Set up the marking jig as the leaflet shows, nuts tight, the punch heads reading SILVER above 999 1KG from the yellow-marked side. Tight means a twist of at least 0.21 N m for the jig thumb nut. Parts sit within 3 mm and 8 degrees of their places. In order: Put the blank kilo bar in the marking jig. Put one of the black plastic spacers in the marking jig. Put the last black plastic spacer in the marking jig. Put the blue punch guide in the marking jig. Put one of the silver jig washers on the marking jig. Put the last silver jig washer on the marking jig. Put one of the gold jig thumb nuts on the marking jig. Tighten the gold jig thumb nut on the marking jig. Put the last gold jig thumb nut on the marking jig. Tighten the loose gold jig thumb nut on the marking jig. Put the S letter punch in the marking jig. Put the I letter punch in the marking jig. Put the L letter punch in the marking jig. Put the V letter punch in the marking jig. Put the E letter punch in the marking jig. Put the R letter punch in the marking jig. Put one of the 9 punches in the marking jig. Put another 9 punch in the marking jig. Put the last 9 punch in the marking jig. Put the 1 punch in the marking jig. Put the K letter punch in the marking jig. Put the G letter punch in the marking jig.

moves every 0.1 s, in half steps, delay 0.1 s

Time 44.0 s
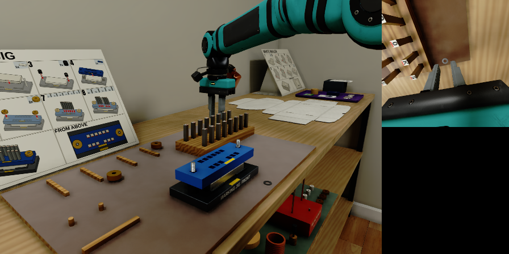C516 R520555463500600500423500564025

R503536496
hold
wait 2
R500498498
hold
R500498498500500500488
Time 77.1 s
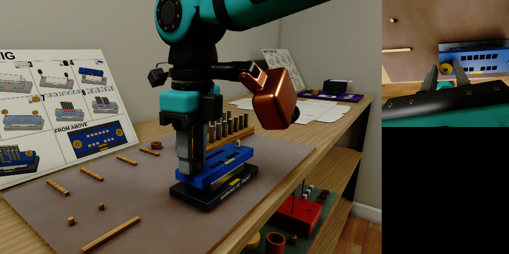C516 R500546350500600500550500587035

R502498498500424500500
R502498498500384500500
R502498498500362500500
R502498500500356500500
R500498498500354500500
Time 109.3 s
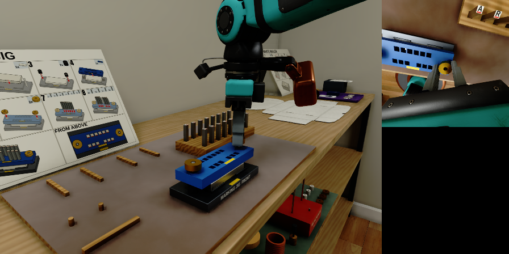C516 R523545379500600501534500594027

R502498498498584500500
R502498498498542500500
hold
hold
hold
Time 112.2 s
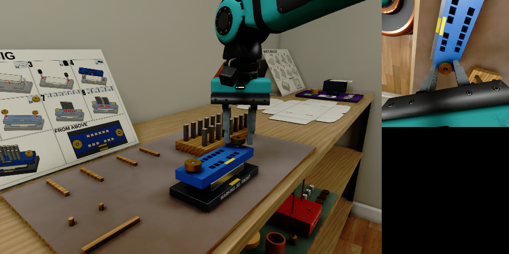C516 R523545379500600500400501509035

R502498498502354502500
R502498498500354500500
R500498498500352500500
R500498498500352500500
R500498498500352500500
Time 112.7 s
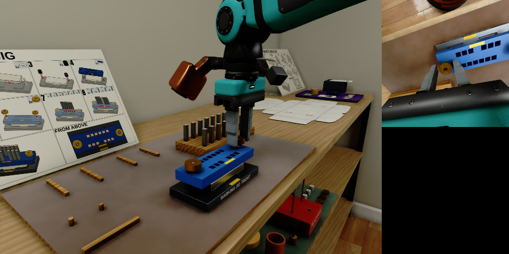C516 R524545379500600500439500421035

R500496498500352500500
R500498498500354500500
R500498498500354500500
R502498498498354500500
R502498498498352500500
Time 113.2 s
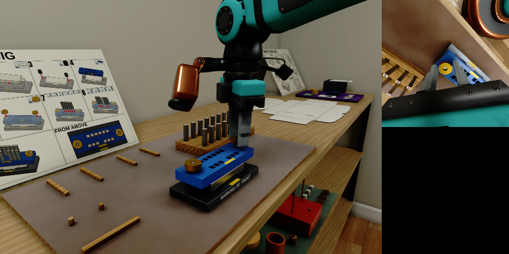C516 R523545379500600501535501406035

R502498500498352500500
R500498500500352500500
R500498498500354500500
R500498498500364500500
R500498498500402498500
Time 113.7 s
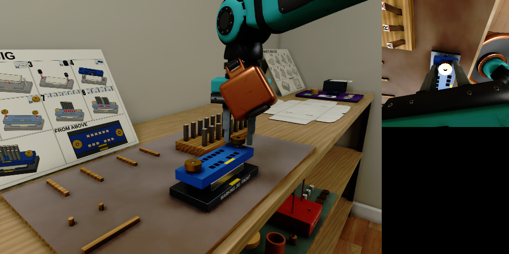C516 R523545379500600500598500479035

hold
hold
R500496498500494500500
hold
hold
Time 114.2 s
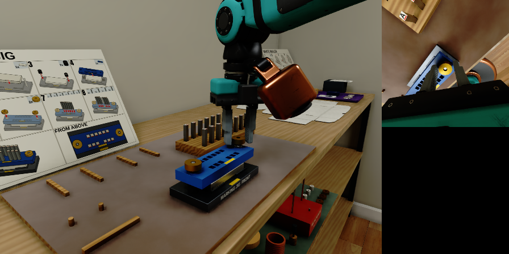C516 R523545379500600500597500522035

R502498498
R502498498500502500465
hold
hold
hold
hold
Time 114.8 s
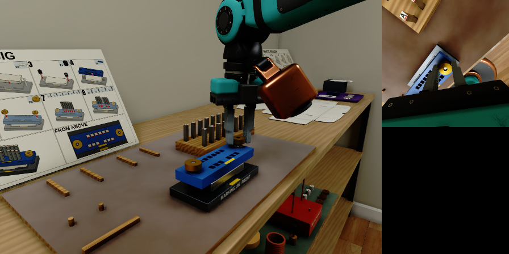C516 R523545379500600500598500522027

R502498498500528500500
R502498498500570500500
R502498498500612500500
R502498498500636500500
R502498498500646500500
R502498498500648500500
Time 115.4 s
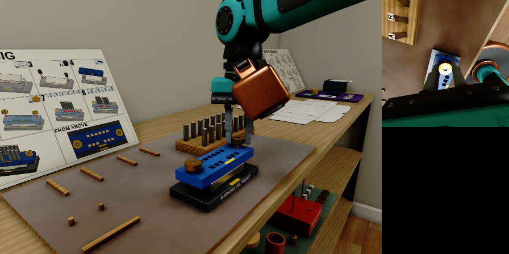C516 R523545379500600500597500476027

R500498498500648500500
R500498498500648500500
R500498498500648500500
R500498498500648500500
R500498498500646500500
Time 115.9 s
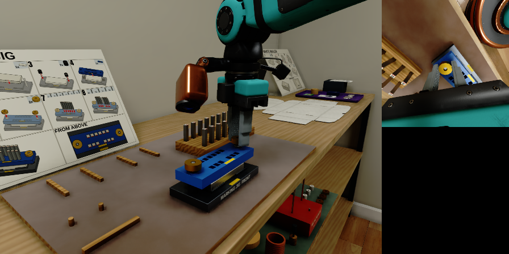C516 R523545379500600500531500405027

R500498498500646500500
R500498498500646500500
R500498498500648500500
R500498500500648500500
R500498500500648500500
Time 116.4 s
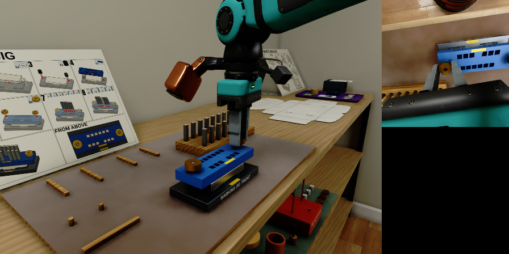C516 R523545379500600500437500423027

R502498500500648500500
R502498500502648500500
R502498500502648500500
R502498500500646498500
R502498500500646498500
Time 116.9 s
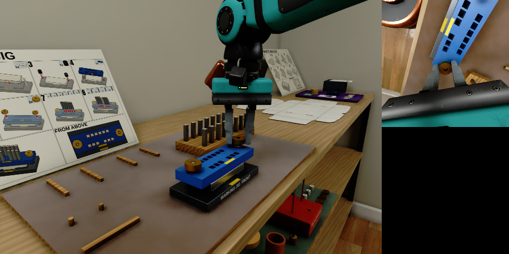C516 R523545379499600500401499513027

R502498500500646498500
R502498500500648498500
R502498500500648498500
R502498498500648500500
R502498498500648500500
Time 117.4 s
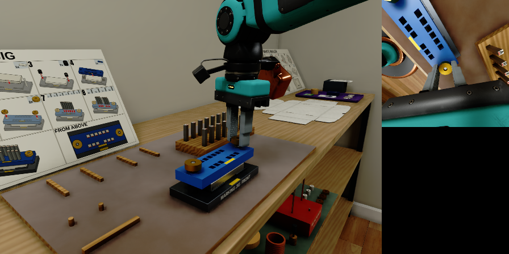C516 R523546379499600500458500591027

R502498498498648500500
R502498498498648500500
R502498498498640500500
R502498498498602500500
R502498498498558500500
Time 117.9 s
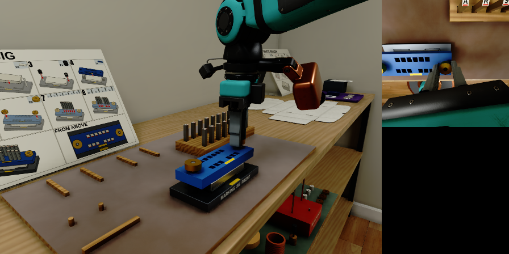C516 R523546379500600501554500584027

hold
hold
hold
hold
R502498498500500500510
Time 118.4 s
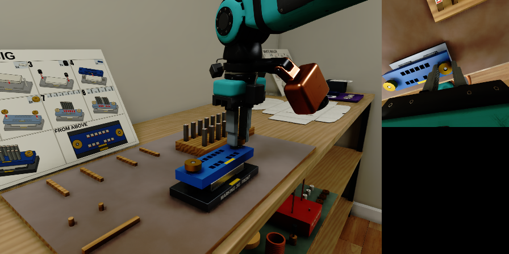C516 R523546379500600500573500568027

R502498498500500500508
hold
hold
R500498498500474500500
R500498498500432500500
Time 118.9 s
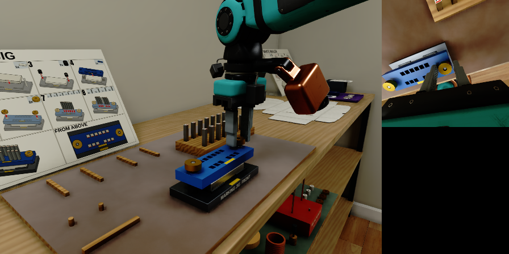C516 R523546379500600500573500568035

R500498498500390500500
R500498498500366500500
R502498498500356500500
R502498498500354500500
R502498498502352500500
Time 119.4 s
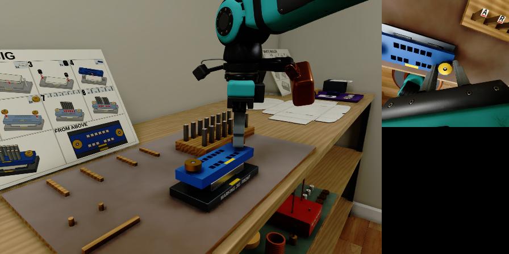C516 R523546379500600500507500600035

R500498498502352500500
R501498496502352500500
R501496496502354500500
R500498498500354500500
R500496498500354500500
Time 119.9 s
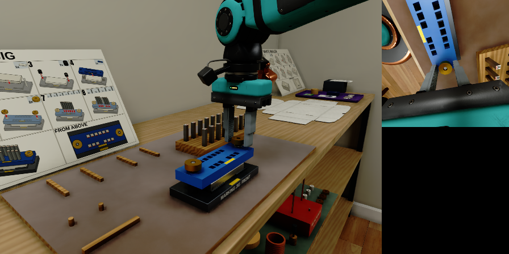C516 R523546379500600500419500559035

R500498498500352500500
R502498498500352502500
R502498498500352502500
R502498498500354502500
R500498498500354502500
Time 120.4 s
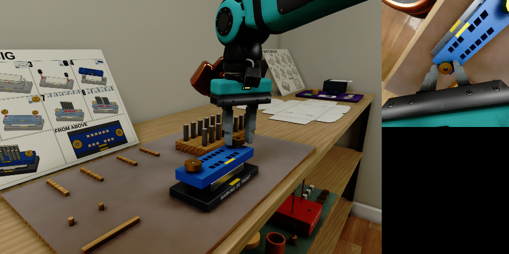C516 R524546379500600500407500463035

R500498498500354502500
R500498498500352500500
R500498498500352500500
R500498498500352500500
R502496498500352502500
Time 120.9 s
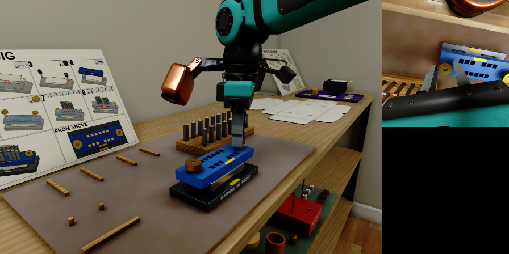C516 R523546379500600500481500402035

R502496498500354502500
R502498498500354500500
R500498498500354500500
R500498500500352498500
R500498500500352500500
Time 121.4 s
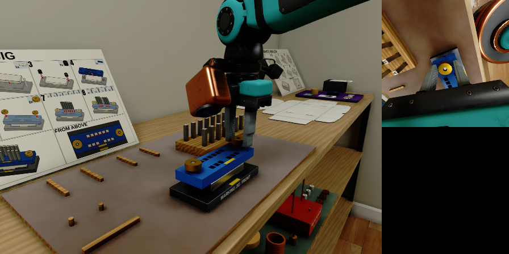C516 R524546379500600500573500431035

R500498498500352500500
R500498498500358500500
R500498498500394498500
R502498498500438498500
hold
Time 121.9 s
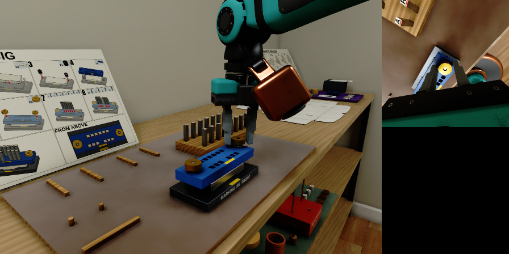C516 R523546379500600500599500516035

hold
hold
hold
R500498498500500500465
hold
hold
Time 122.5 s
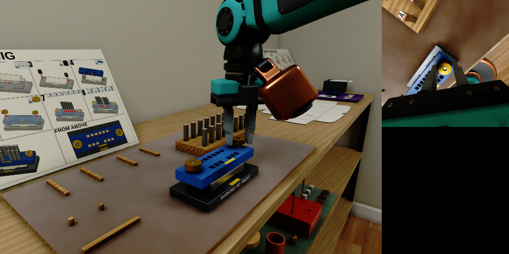C516 R523546379500600500598500522028

hold
R502498498500520500500
R502498498500562500500
R502498498500604500500
R502498498500632500500
R502498498500644500500
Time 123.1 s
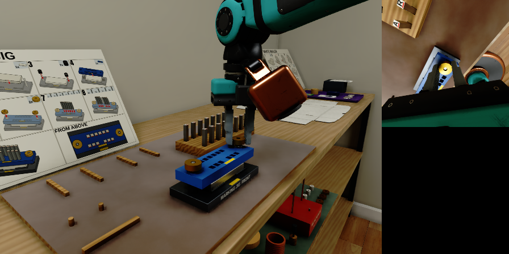C516 R523546379500600500600500498027

R502498498500648500500
R502498498500650500500
R502498498500648500500
R502498498500648500500
R500498498500648500500
